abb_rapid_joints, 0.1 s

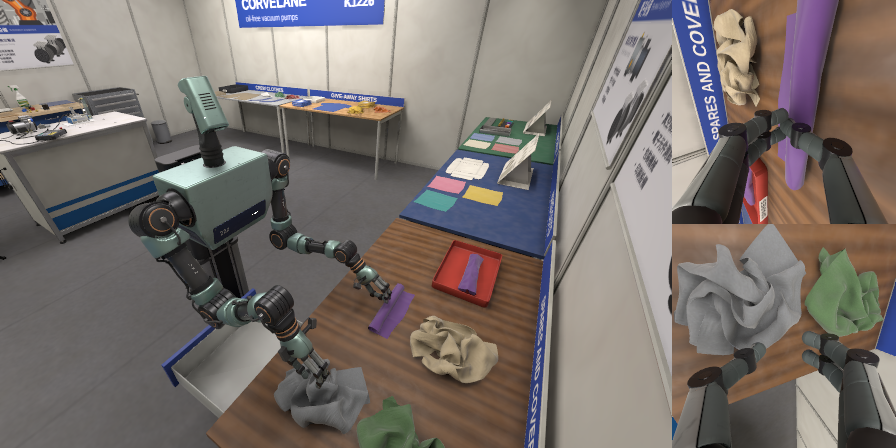R joints 21 -4 108 -4 -106 -2, 573 -217 958, 40 1 -91, 91 1 40, 40, tips 0 -29 146, 12 28 147, -12 28 146. L joints -2 -3 105 -2 -53 -1, 584 223 855, 77 0 -64, -64 0 -77, 0, tips 0 4 145, 12 -4 146, -12 -4 146. Torso joints 733. Base. Camera 874 -543 1716, -46 70 -55, 84 55 -2
T_ROB_R: MoveAbsJ [21.2,-4.5,108.3,-4.3,-105.5,-1.7], vmax, fine, tool0;
T_ROB_R: g_MoveTo 39.8;
T_ROB_R: Set_thumb [0.0,-29.0,145.5];
T_ROB_R: Set_index [11.5,27.8,146.7];
T_ROB_R: Set_middle [-11.5,28.0,146.3];
T_ROB_L: MoveAbsJ [-2.0,-3.1,105.4,-2.5,-53.3,-0.9], vmax, fine, tool0;
T_ROB_L: g_MoveTo 0.0;
T_ROB_L: Set_thumb [0.0,4.2,144.6];
T_ROB_L: Set_index [11.5,-3.6,146.3];
T_ROB_L: Set_middle [-11.5,-3.8,145.9];
Set_torso [733.5];
Set_base [0.0,0.0,0.0];

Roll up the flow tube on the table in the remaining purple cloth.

T_ROB_R: g_MoveTo 39.7;
T_ROB_R: Set_thumb [0.0,-28.7,145.5];
T_ROB_R: Set_index [11.5,28.0,146.7];
T_ROB_R: Set_middle [-11.5,28.1,146.2];
T_ROB_L: MoveAbsJ [0.0,-2.9,102.9,-2.4,-52.8,-0.7], vmax, fine, tool0;
T_ROB_L: Set_thumb [0.0,3.5,143.5];
T_ROB_L: Set_index [11.5,-2.6,145.2];
T_ROB_L: Set_middle [-11.5,-2.2,145.2];
Set_base [0.1,-0.2,0.0];
